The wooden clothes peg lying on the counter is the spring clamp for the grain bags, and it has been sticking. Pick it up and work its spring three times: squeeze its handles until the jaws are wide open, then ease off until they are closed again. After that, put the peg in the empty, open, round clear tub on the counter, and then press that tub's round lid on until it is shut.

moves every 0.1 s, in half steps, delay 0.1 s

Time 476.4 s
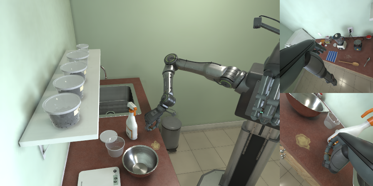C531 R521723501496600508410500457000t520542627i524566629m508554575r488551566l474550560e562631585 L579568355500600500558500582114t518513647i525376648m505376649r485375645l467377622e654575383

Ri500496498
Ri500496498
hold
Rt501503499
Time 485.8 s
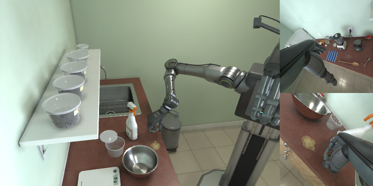C531 R526723497496600508410500457000t521544627i523564629m508552582r489549573l475548566e564641586 L579568355500600500558500582114t518513647i525376648m505376649r485375645l467377622e654575383

Rr500501497
Rt502516492i503484491m500500496r499501497l500501497
Rt501512494i502488493r499501497
Rt501507497i502492496m500500497r500501497l500501498
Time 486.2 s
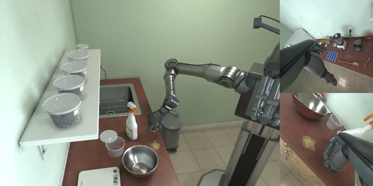C531 R526723497496600508410500457000t522544627i524563630m508552577r488550569l474549562e564641586 L579568355500600500558500582114t518513647i525376648m505376649r485375645l467377622e654575383

Rm500501498r500501497l500501498
Rr500501498
Rm500502499
Rt502505498i500495497m500501500
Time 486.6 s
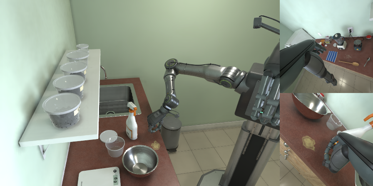C531 R526723497496600508410500457000t520544627i524563630m508553575r488551566l474550560e564641586 L579568355500600500558500582114t518513647i525376648m505376649r485375645l467377622e654575383

Rt501502499i500498499m500499500
Rt500499500i501500500
Ri501501500
hold
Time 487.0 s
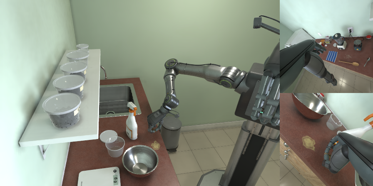C531 R526723497496600508410500457000t520541628i524566631m508552575r488551566l474550560e564641586 L579568355500600500558500582114t518513647i525376648m505376649r485375645l467377622e654575383

Rt500501499i500499499
hold
Ri500498498
Rt501502499
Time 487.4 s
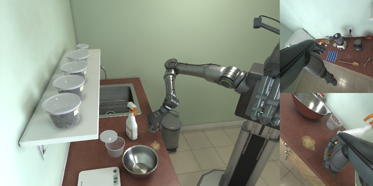C531 R526723497496600508410500457001t520540628i524567631m508552575r488551566l474550560e564641586 L579568355500600500558500582114t518513647i525376648m505376649r485375645l467377622e654575383

Ri500498498
Ri500497498
Rt501503499
hold
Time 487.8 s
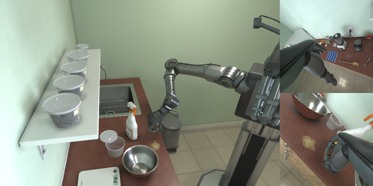C531 R526723497496600508410500457001t520540628i524567630m508552575r488551566l474550560e564641586 L579568355500600500558500582114t518513647i525376648m505376649r485375645l467377622e654575383

Ri498498499m500500513r500497512l501496510
Rt501502500i498499499m500500512r500497511
Rl501498507
Rt500502500m500500501r500500501
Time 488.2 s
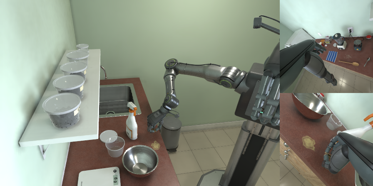C531 R526723497496600508410500457001t521540628i522567630m508552586r488548577l474546570e564641586 L579568355500600500558500582114t518513647i525376648m505376649r485375645l467377622e654575383

hold
hold
R500486480498506500500t500502499r500500499l500500499
R495474458494514501500i500497499m500500498r500500498l500501498
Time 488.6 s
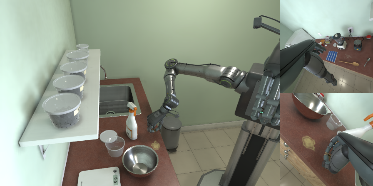C531 R526723496496600507409499458001t520540628i522567630m508552586r488548576l475547569e564642585 L579568355500600500558500582114t518513647i525376648m505376649r485375645l467377622e654575383

R491460428491524504500t500503499r500501498
R487452411489530504500m500500498r500501498l501501498
R483448399487534505500m500500498
R478446398484538503500
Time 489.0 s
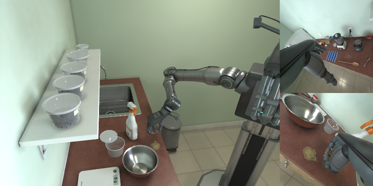C531 R523716482495600501404495473001t520541628i522567630m508552583r488549574l475548567e561661575 L579568355500600500558500582114t518513647i525376648m505376649r485375645l467377622e654575383

R473446403484540503500
R468448409482540504500
R462452418483542506500
R458456427483542506500
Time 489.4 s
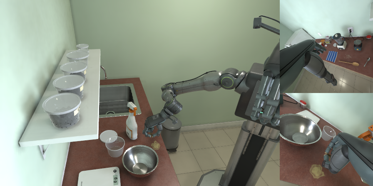C531 R517707466492599493400492497001t520541628i522567630m508552583r488549574l475548567e556681553 L579568355500600500558500582114t518513647i525376648m505376649r485375645l467377622e654575383

R452460437485542505500
R446464446485542505500
R439468456483542506500
R433472465483542506500
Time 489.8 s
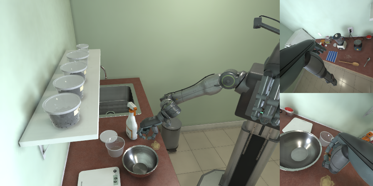C531 R507701455487598485403491523001t520541628i522567630m508552583r488549574l475548567e553688533 L579568355500600500558500582114t518513647i525376648m505376649r485375645l467377622e653575383

R428476477483542506500
R423480486483540506500
R419486495483540506500
R413488504483542506500
